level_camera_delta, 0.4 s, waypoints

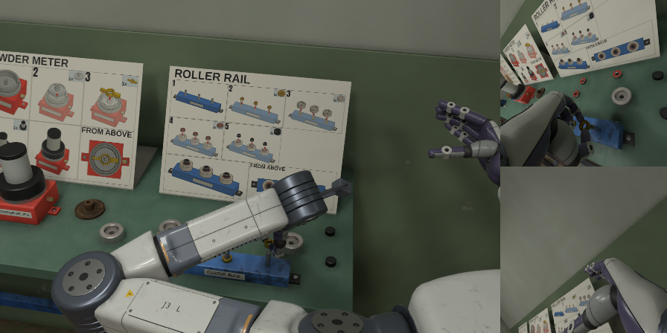R 347 461 792, -94 -4 35, 34 -31 89, 96, tips 15 -12 123, 21 106 124, 4 106 125, -13 107 122, -28 104 102. L 45 677 711, 0 100 0, 49 0 -87, 7, tips 18 -31 106, 18 -62 108, 7 -44 65, -10 -42 58, -22 -41 53. Base. Camera 1640, 1 57 82, 100 -2 0

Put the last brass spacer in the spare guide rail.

R500500500 L500505502500500500497t500499499i500503499m500500500r500501501l501501501 B500500500
